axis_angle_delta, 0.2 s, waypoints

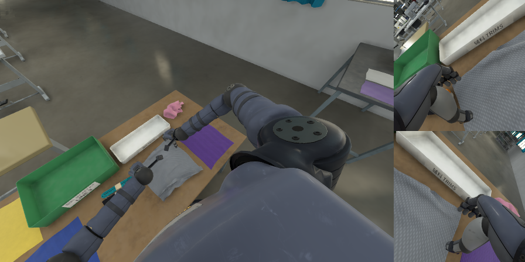R 530 -181 53, 2 0 -100, 97 22 2, 71, tips 15 3 125, 21 90 125, 4 90 125, -13 91 122, -28 92 108. L 470 38 50, 2 0 -100, -97 -24 -2, 71, tips 15 -3 124, 21 -90 126, 4 -90 126, -13 -91 121, -28 -92 108. Base. Head -40 56. Camera 105 -45 800, 43 -36 -83, -64 -77 0

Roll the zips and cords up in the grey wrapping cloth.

right position: 1.7 0.3 -1.1; rotation: 0.25 0.37 -0.90 0.8; gripper: 7.1; thumb: 0.0 0.1 0.0; index: 0.0 0.0 0.0; middle: 0.0 0.0 0.0; ring: 0.0 0.0 0.0; little: 0.0 0.0 0.0
left position: 1.3 0.2 -1.0; rotation: 0.06 0.24 -0.97 1.4; gripper: 7.1; thumb: 0.0 -0.1 0.0; index: 0.0 0.0 0.0; middle: 0.0 0.0 0.0; ring: 0.0 0.0 0.0; little: 0.0 0.0 0.0
base: 0.0 0.0 -0.1
